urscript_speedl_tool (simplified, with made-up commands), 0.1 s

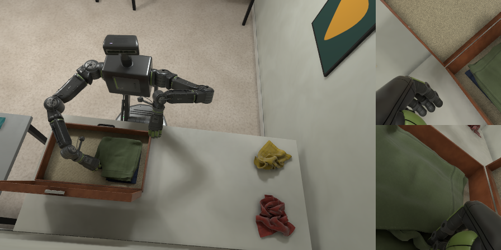R -431 1464 406, -1 100 0, 96 1 -27, 0, tips 15 47 124, 22 52 126, 7 50 126, -13 47 122, -28 49 109. L -77 1222 554, 0 100 0, 17 0 99, 52, tips 15 -13 125, 21 -80 125, 4 -81 125, -12 -81 121, -28 -83 109. Base. Camera 1516, 9 90 44, 99 -10 0

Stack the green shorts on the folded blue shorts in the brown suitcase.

right: speedl(in_tool([-0.020, -0.027, -0.008, -0.16, 0.03, -0.01]), a=5)
right: rq_move(255)
right: set_thumb([0.000, 0.000, 0.000])
right: set_index([0.000, 0.000, 0.000])
right: set_middle([0.000, 0.000, 0.000])
right: set_ring([0.000, 0.000, 0.000])
right: set_little([0.000, 0.000, 0.000])
left: speedl(in_tool([0.000, 0.000, 0.000, 0.00, 0.00, 0.00]), a=5)
left: rq_move(117)
left: set_thumb([0.000, 0.000, 0.000])
left: set_index([0.000, 0.000, 0.000])
left: set_middle([0.000, 0.000, 0.000])
left: set_ring([0.000, 0.000, 0.000])
left: set_little([0.000, 0.000, 0.000])
set_base([0.000, 0.000, 0.00])
